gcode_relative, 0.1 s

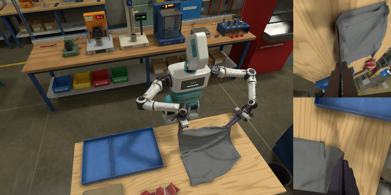R 442 -209 228, 0 0 -100, -100 0 0, 2. L 454 210 148, 19 -77 -60, 97 4 26, 4. Base. Camera 1160 -601 1386, -70 14 -70, 24 97 -4

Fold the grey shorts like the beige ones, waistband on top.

T1 G91 G1 X0.0 Y0.0 Z0.0 A0.0 B0.0 C0.0 S0.0
T2 G91 G1 X0.0 Y0.0 Z0.0 A0.0 B0.0 C0.0 S4.6
